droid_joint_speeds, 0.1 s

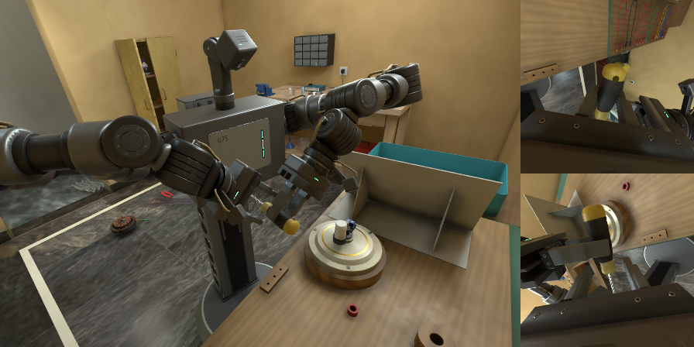R joints 129 50 -109 129 -33 27 10, 411 -115 310, 0 70 -71, 0 -71 -70, 56. L joints 111 15 -90 105 -42 18 16, 452 -108 304, -6 -71 -71, 0 -71 71, 33. Torso joints 690. Base. Camera 783 -356 634, -74 47 -48, 57 82 -7

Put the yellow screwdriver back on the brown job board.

[0.39, 0.31, 0.01, -0.28, -0.28, 0.70, -0.16, 0.49, 0.00, 0.01, 0.00, -0.01, 0.00, 0.02, -0.01, 0.79, -0.003, 0.000, 0.000, 0.00]
